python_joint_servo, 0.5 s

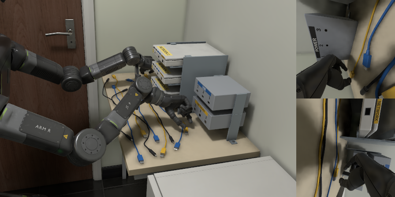R joints 69 8 -51 72 -6 -73 -4, 734 -112 38, 45 -65 -61, 84 54 4, 18, tips 15 22 124, 15 65 125, 6 44 74, -10 40 66, -22 39 60. L joints 62 17 -13 65 -17 -69 -13, 728 426 29, 7 71 -70, -100 4 -6, 12, tips 14 -27 125, 15 -67 125, 6 -43 74, -10 -42 64, -22 -40 58. Torso joints 164. Base. Camera 330 -893 576, 27 85 -46, 96 -28 4
right.servo_j([1.201, 0.135, -0.885, 1.265, -0.099, -1.268, -0.077])
right.gripper.move(0.018)
right.move_thumb(0.015, 0.022, 0.124)
right.move_index(0.015, 0.065, 0.125)
right.move_middle(0.006, 0.044, 0.074)
right.move_ring(-0.010, 0.040, 0.066)
right.move_little(-0.022, 0.039, 0.060)
left.servo_j([1.083, 0.296, -0.221, 1.134, -0.299, -1.199, -0.235])
left.gripper.move(0.012)
left.move_thumb(0.014, -0.027, 0.125)
left.move_index(0.015, -0.067, 0.125)
left.move_middle(0.006, -0.043, 0.074)
left.move_ring(-0.010, -0.042, 0.064)
left.move_little(-0.022, -0.040, 0.058)
torso.move(0.164)
base.move(0.000, 0.000, 0.000)

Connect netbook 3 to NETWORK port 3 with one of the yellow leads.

right.servo_j([1.198, 0.139, -0.875, 1.259, -0.095, -1.234, -0.065])
right.gripper.move(0.011)
right.move_thumb(0.015, 0.028, 0.125)
right.move_index(0.015, 0.066, 0.126)
right.move_middle(0.006, 0.044, 0.075)
right.move_ring(-0.011, 0.040, 0.066)
right.move_little(-0.021, 0.039, 0.060)
left.servo_j([1.078, 0.285, -0.278, 1.126, -0.406, -1.196, -0.198])
left.gripper.move(0.013)
left.move_thumb(0.015, -0.028, 0.125)
left.move_index(0.015, -0.066, 0.125)
left.move_ring(-0.010, -0.040, 0.066)
left.move_little(-0.021, -0.039, 0.060)
